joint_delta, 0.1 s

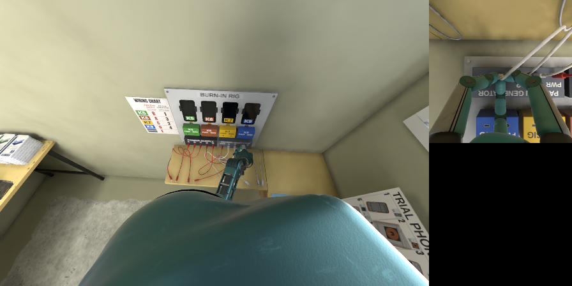R joints 51 2 93 -27 -54 -52, 390 -391 111, 72 -47 -51, 68 59 43, 2, tips 0 -12 152, 13 7 152, -2 1 144. Torso joints 774. Base. Head -30 57. Camera 86 -32 855, 47 -27 -84, -49 -87 0

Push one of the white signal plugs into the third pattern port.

R495514479495506509508t500523486i472483479m512493490 B500500500
